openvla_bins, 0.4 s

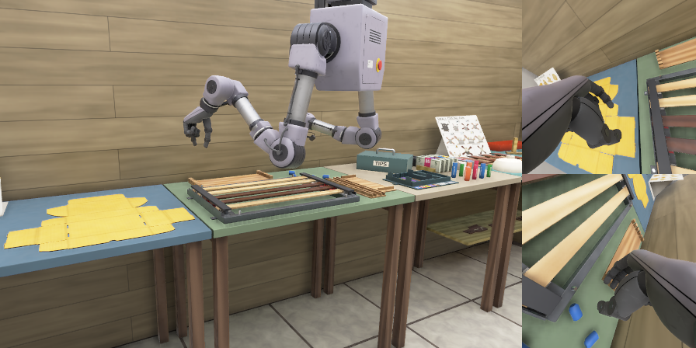R 132 -63 1915, 4 78 63, -91 28 -29, 33, tips 15 23 124, 23 70 125, 5 71 125, -11 41 66, -27 38 59. L -220 -110 1391, -1 97 23, 84 13 -52, 26, tips 15 -18 124, 23 -75 125, 5 -43 74, -11 -40 66, -27 -38 59. Base. Camera 462, 0 -98 -22

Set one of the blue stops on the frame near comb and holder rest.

144 130 138 170 154 142 86 128 128 128 128 128 128 128 128 128 128 128 128 128 128 128 128 128 128 128 128 128 69 128 128 128 128 128 128 128 128 128 128 128 128 128 128 128 128 128 128
